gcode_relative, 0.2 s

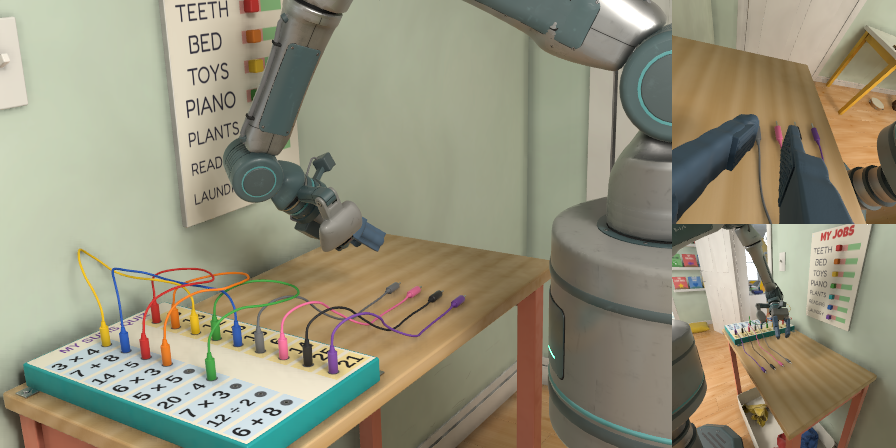R 443 -239 112, -58 -56 -59, -74 67 9, 28. Base. Camera 187 1064 535, 23 -93 -29, -97 -22 -5

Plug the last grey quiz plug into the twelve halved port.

G91 G1 X-7.0 Y-17.0 Z-18.5 A-3.4 B3.1 C7.0 S27.9
